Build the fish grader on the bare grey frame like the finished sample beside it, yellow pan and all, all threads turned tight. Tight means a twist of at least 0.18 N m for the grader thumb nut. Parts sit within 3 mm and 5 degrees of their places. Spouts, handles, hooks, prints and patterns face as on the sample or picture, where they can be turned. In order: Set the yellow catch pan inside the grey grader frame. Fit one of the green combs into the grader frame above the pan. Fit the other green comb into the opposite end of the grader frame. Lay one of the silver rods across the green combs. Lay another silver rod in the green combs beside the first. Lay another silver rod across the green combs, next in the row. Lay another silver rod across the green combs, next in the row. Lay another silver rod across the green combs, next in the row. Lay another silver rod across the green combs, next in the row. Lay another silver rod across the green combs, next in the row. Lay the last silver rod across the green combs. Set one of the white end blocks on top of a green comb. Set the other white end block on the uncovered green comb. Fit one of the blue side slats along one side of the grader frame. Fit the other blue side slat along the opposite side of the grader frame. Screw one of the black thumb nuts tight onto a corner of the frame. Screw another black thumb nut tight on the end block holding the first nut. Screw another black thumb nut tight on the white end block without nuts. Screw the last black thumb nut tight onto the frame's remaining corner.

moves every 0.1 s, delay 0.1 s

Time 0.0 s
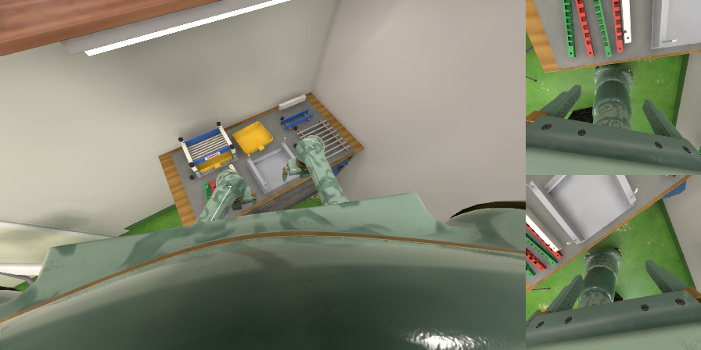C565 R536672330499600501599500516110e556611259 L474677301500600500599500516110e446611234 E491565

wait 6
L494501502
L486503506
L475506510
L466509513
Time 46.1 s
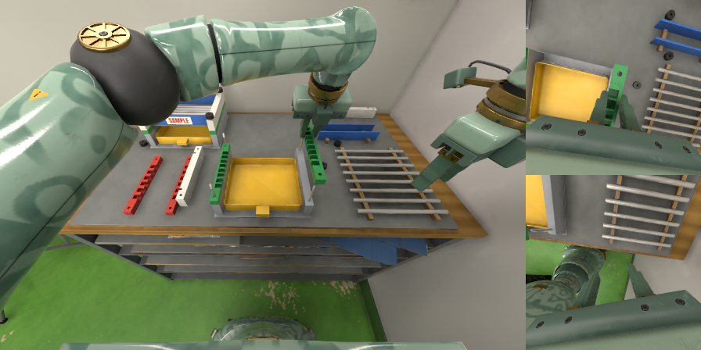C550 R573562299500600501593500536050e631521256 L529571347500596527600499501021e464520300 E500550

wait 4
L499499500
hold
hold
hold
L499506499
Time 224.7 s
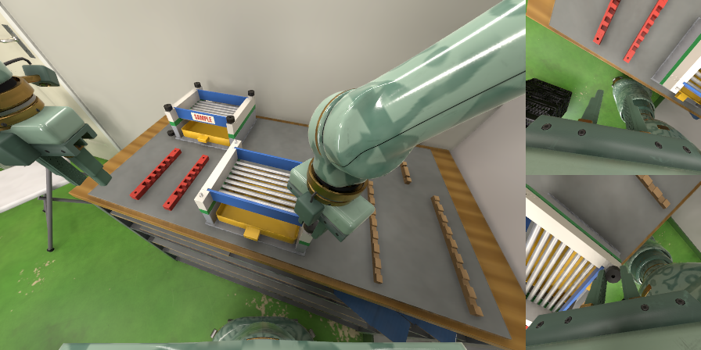C550 R521580285500600500557500418025e577479278 L424560299501600502600499500036e367519254 E500550

hold
hold
R500499499500500500510
hold
R500499499
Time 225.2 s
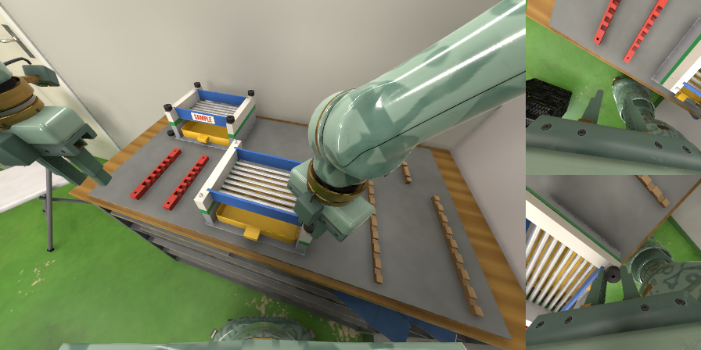C550 R521580285500600500557500418035e577479278 L424560299501600502600499500036e367519254 E500550

hold
R500499500500496500500
R500500500500477500500
R500500499500457500500
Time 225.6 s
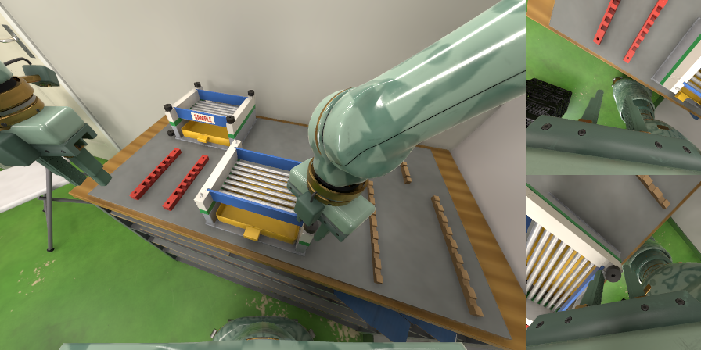C550 R521580285500600500568500427035e578481279 L424560299501600502600499500036e367519254 E500550

R501500500500449500500
R501500500500447500500
R500500499500447501500
R500500499500447501500
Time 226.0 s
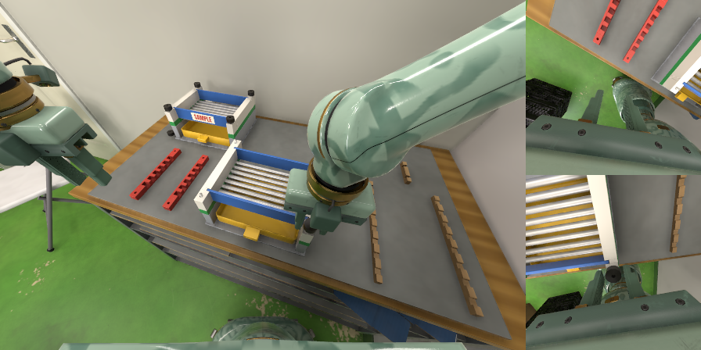C550 R521580285500600500600500497035e585491286 L424560299501600502600499500036e367519254 E500550

R500500500500447500500
R500500500501446500500
R500499500501447500500e508526512
R500500499500447500500
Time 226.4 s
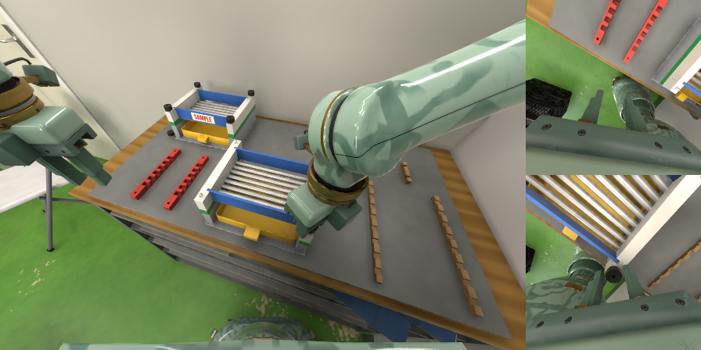C550 R521580285500600500571500570035e590501291 L424560299501600502600499500036e367519254 E500550

R500500499500447500500
R500500500500447500500
R500500500500447500500
R500500499500447501500
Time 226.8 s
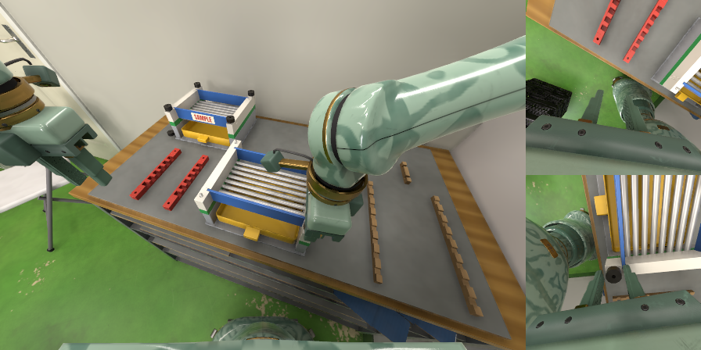C550 R521580285500600499499501600035e592511295 L424560299501600502600499500036e367519254 E500550

R500500499500447501500
R500500499501447500500
R500500500501447500500
R500500499500447500500
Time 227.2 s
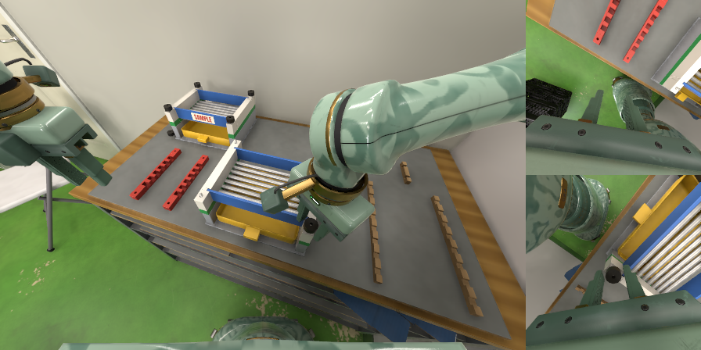C550 R521580285500600500427500568035e593520297 L424560299501600502600499500036e367519254 E500550

R500500499500447500500
R500500500500446501500e499525504
R500499500500447501500
R500500499501447501500
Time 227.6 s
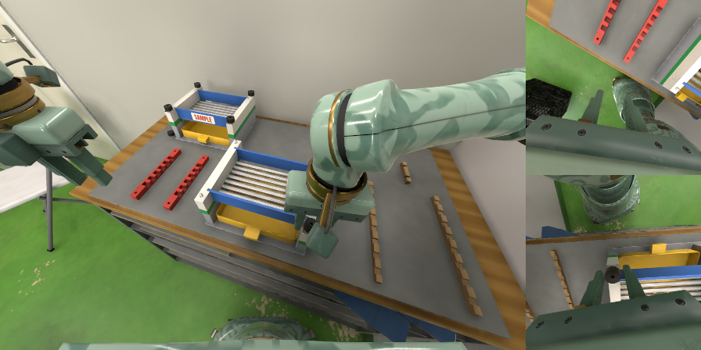C550 R521580285500600499400500495035e592530299 L424561299501600502600499500036e367520254 E500550

R500500499501447500500
R500500500501447500500e495524503
R500500500500447500500
R501500499500451500500
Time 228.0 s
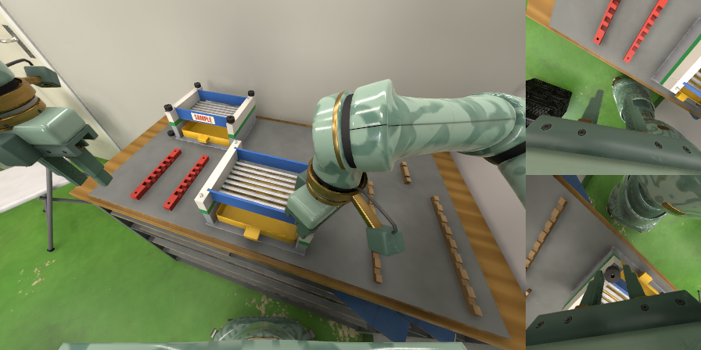C550 R521580285500600499435500424035e591540300 L424561299501600502600499500036e367519254 E500550

R500500499500469500500
R500500499500489500500
hold
R500499500500501500484
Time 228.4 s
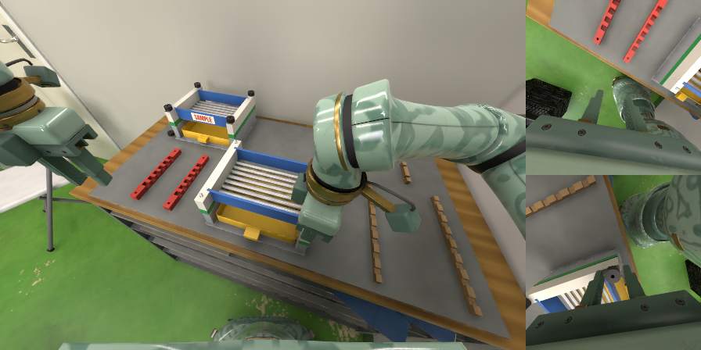C550 R521580285500600499458500409035e590543300 L424560299501600502600499500036e367519254 E500550

hold
hold
hold
R500500499500504500500
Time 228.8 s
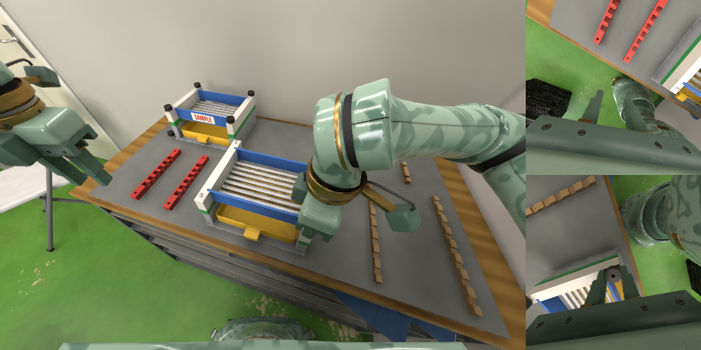C550 R521580285500600500458500409025e590542300 L424560299501600502600499500036e367519254 E500550

R500500499500523500500
R500500499500543500500e504485499
R500500499500552500500
R500500499500554500500
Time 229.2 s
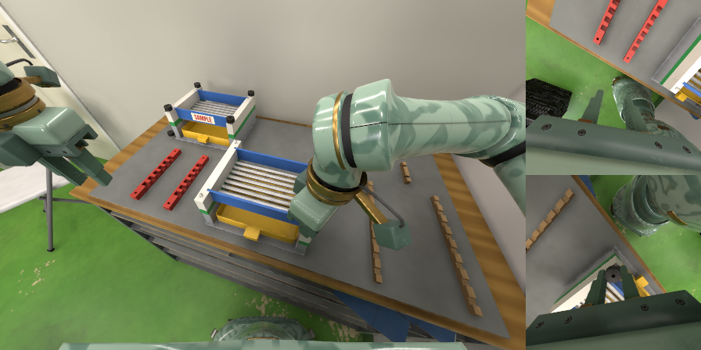C550 R521580285500600500417500444025e591536300 L424560299501600502600499500036e367519254 E500550

R500500499500555500500
R500499499499555500500e502478496
R500499499499554500500
R499499499499554500500
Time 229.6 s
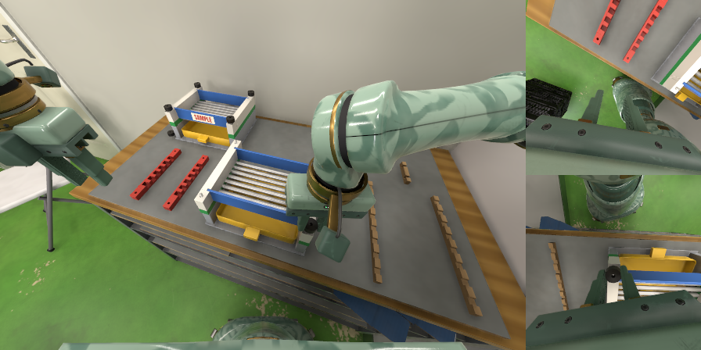C550 R521580285500600500403500523025e593527299 L424561299501600502600499500036e367520254 E500550

R499499499499555500500
R499499499499555500500e499481496
R499499499499554499500
R499499499499554500500
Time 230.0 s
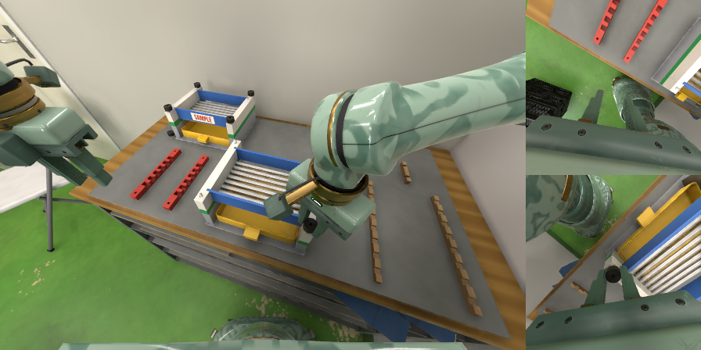C550 R521580285500600500451499587025e592517296 L424560299501600502600499500036e367519254 E500550

R499499499499554500500
R499499499499555500500
R499499499498555500500
R499499499498554500500
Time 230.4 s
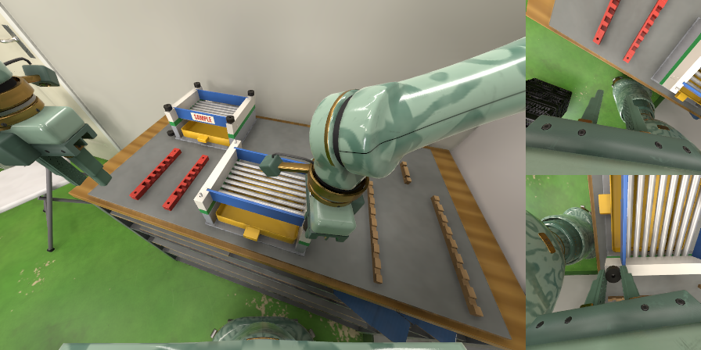C550 R522580285500600501531499595025e591506293 L424560299501600502600499500036e367519254 E500550

R499499499499554500500
R499499499499555500500
R499499499499555500500
R499499499499554500500
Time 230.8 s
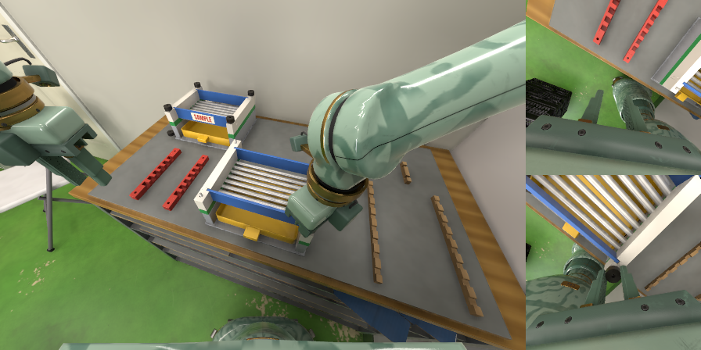C550 R521580285500600500591500542025e587496289 L424560299501600502600499500036e367519254 E500550

R499499499499554500500
R499499499499554501500
R499499499499555501500e490481488
R499499499499555500500
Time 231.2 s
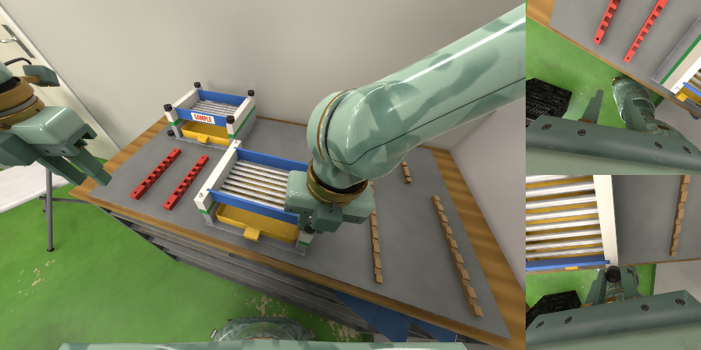C550 R521580285500600500593500463025e583487283 L424560299501600502600499500036e367519254 E500550

R499499499499555500500
R500499499500552500500
R500499499500534500500
hold
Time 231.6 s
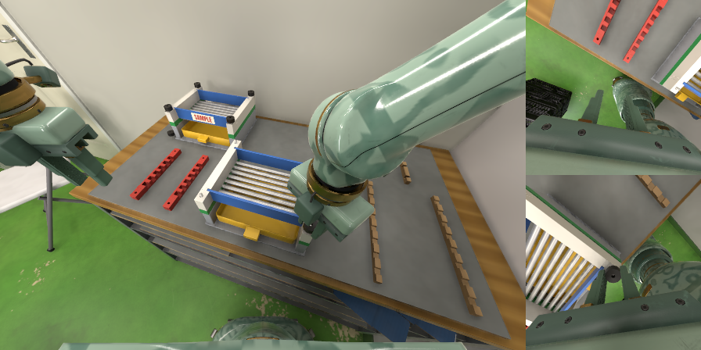C550 R521580285500600500551500414025e577479278 L424560299501600502600499500036e367519254 E500550

R500499500
hold
R500499500500503500511
hold
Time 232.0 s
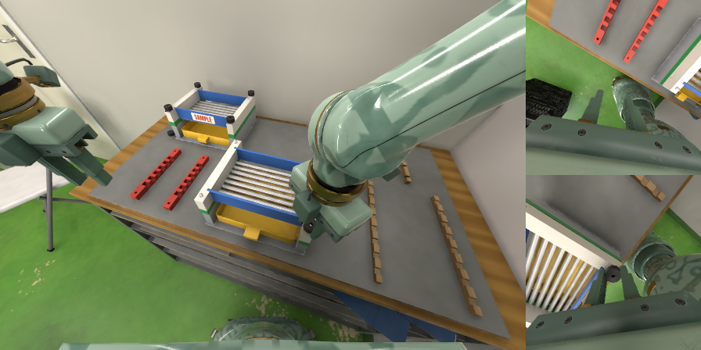C550 R521580285499600500549500413028e576479278 L424560299501600502600499500036e367519254 E500550

hold
hold
R501498499
R501491500
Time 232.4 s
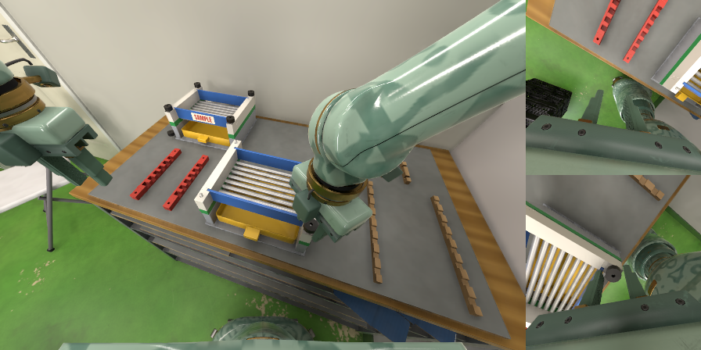C550 R521580285500600500547500412036e577478277 L424560299501600502600499500036e367519254 E500550

R501483501500499500500
R506478508500496500500
R513479518500492500500e528509497
R522487530500487500500e537524508
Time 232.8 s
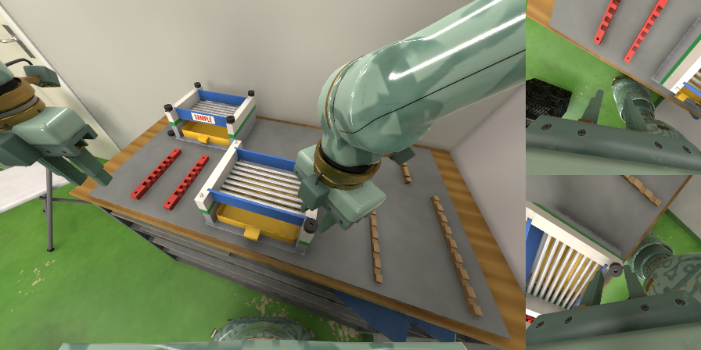C550 R524571289499600500552500415036e585479274 L424560299501600502600499500036e367520254 E500550

R528497539500483500503e539534514
R531502543500482499500e533533512
R532502543501481499500
R532502543501481499500
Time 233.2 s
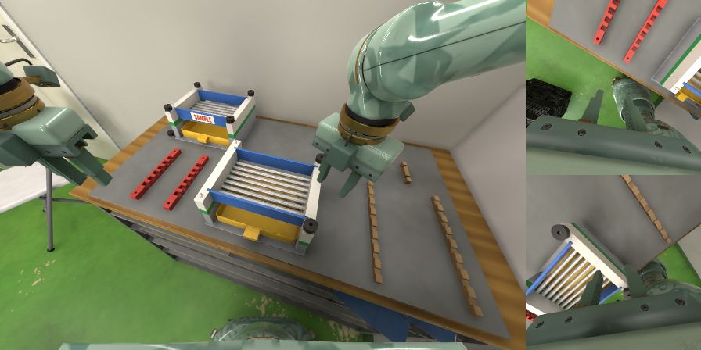C550 R537571307499600499573500432039e600493279 L424560299501600502600499500036e367519254 E500550

R532503544501481499500
R532503544501481500500
R532502544501481500500
R531502544501481499500
